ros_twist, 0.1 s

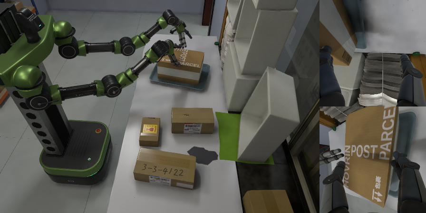R 773 256 939, 45 38 -81, 1 -91 -43, 111, tips 0 -75 146, 12 55 152, -12 52 153. L 844 502 902, 53 -21 -82, 26 96 -8, 126, tips 0 75 145, 12 -93 136, -12 -95 135. Camera 777 -1038 1845, -6 68 -73, 100 8 -1

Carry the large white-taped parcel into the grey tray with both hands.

right_twist: {linear: {x: 0.031, y: -0.066, z: 0.062}, angular: {x: -0.21, y: -0.19, z: 0.08}}
right_gripper: {position: 0.126}
right_thumb: {thumb_x: 0.000, thumb_y: 0.000, thumb_z: 0.000}
right_index: {index_x: 0.000, index_y: 0.042, index_z: -0.015}
right_middle: {middle_x: 0.000, middle_y: 0.079, middle_z: -0.024}
left_twist: {linear: {x: 0.019, y: -0.067, z: 0.101}, angular: {x: -0.26, y: -0.06, z: 0.04}}
left_gripper: {position: 0.126}
left_thumb: {thumb_x: 0.000, thumb_y: 0.000, thumb_z: 0.000}
left_index: {index_x: 0.000, index_y: 0.029, index_z: 0.010}
left_middle: {middle_x: 0.000, middle_y: 0.082, middle_z: 0.042}
